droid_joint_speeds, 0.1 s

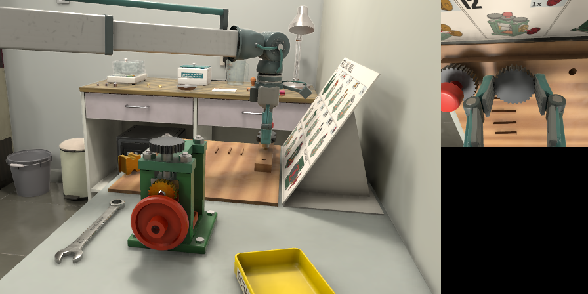R joints -29 87 264 264 0 -87 29, 912 481 65, 0 0 -100, 0 -100 0, 48. Torso joints 653. Base. Camera 931 -569 336, -13 95 -28, 99 14 3

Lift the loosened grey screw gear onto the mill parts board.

[0.00, -0.02, 0.000, 0.000, 0.00, 0.02, 0.00, 0.60, 0.000, 0.000, 0.000, 0.00]
